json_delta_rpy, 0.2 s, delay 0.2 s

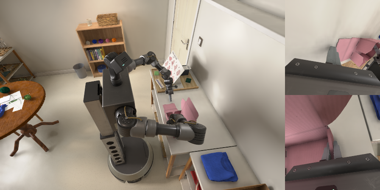R 516 -176 49, 61 -2 -79, -3 -100 0, 9. L 536 230 21, -2 -58 -81, -2 -81 59, 0. Base. Camera 107 -677 1127, 10 69 -72, 98 -20 -5

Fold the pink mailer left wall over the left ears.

{"right": {"grip": 0.00}, "left": {"rotation": {"roll": 0.0, "pitch": -0.2, "yaw": -0.1}}}
